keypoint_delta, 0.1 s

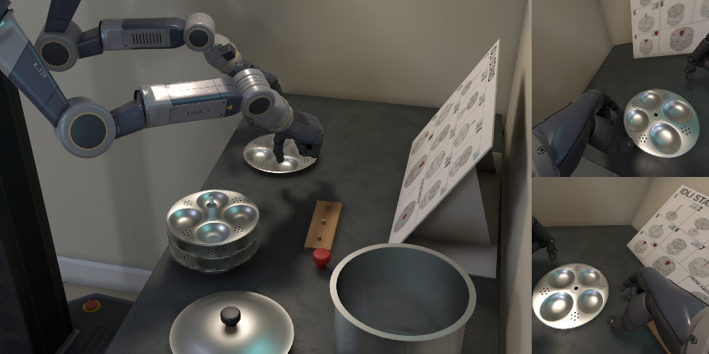R 40 815 1309, -10 96 26, 94 0 35, 34, tips 15 13 125, 15 80 125, 6 43 74, -10 40 66, -22 39 60. L -24 822 1478, 11 96 -27, -93 0 -36, 33, tips 15 -14 124, 15 -80 125, 7 -44 74, -10 -40 66, -21 -39 60. Base. Camera 884, -1 55 83, 100 3 0

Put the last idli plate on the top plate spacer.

R502522502500499498499499499t500500500m500500499r500500500l500500500 L498514506494500501503501504t500500500i500500500m500500500r500500500l500500500 B500500500
